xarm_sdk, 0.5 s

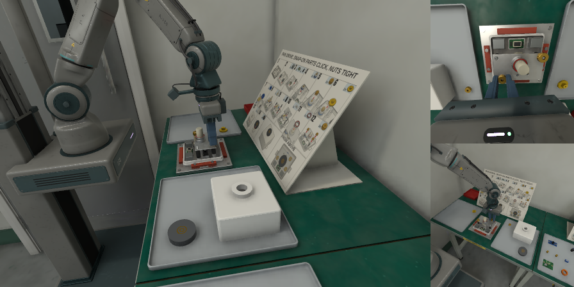R 478 -148 73, 1 0 -100, -7 100 0, 16. Base. Camera 447 -750 376, 6 88 -47, 99 -11 -9
arm.set_servo_cartesian([477.8, -148.5, 73.3, -179.8, 0.3, -176.2])
arm.set_gripper_position(127)
base.move(0.0, 0.0, 0.0)

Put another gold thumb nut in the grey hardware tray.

arm.set_servo_cartesian([478.2, -149.0, 74.6, -179.8, -0.1, -115.0])
arm.set_gripper_position(0)
base.move(0.0, -0.1, 0.0)
